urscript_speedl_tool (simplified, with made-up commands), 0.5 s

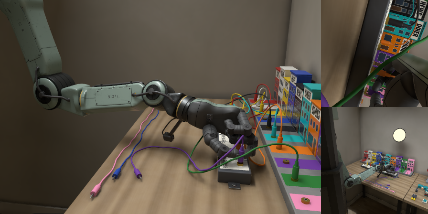R 175 280 582, 27 37 -89, 96 -8 26, 0, tips 19 43 129, 25 65 132, 8 54 76, -14 52 67. Base. Camera 330, 0 28 96, 100 1 0

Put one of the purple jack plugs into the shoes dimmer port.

speedl(in_tool([0.025, -0.002, 0.010, 0.00, 0.00, 0.01]), a=5)
rq_move(254)
set_thumb([0.000, 0.000, 0.000])
set_index([0.000, 0.000, 0.000])
set_middle([0.000, 0.000, 0.000])
set_ring([0.000, 0.000, 0.000])
set_base([0.000, 0.000, 0.000])
